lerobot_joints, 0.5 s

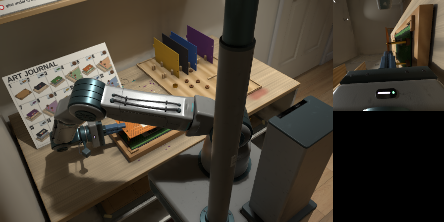R joints -56 70 -21 82 -23 105 60, 424 175 93, -27 -96 -7, 0 7 -100, 1. Torso joints 555. Base. Camera -352 448 863, 64 -39 -66, -56 -83 -5
{"j1.pos": -55.9, "j2.pos": 70.4, "j3.pos": -20.6, "j4.pos": 81.6, "j5.pos": -23.2, "j6.pos": 104.9, "j7.pos": 59.7, "grip.pos": 1, "t1.pos": 555.1, "forward.pos": 0.0, "left.pos": 0.0, "turn_left.pos": 0.0}

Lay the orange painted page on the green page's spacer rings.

{"j1.pos": -55.6, "j2.pos": 72.6, "j3.pos": -20.4, "j4.pos": 79.9, "j5.pos": -22.9, "j6.pos": 104.9, "j7.pos": 60.0, "grip.pos": 0, "t1.pos": 555.0, "forward.pos": 0.2, "left.pos": 0.0, "turn_left.pos": 0.0}
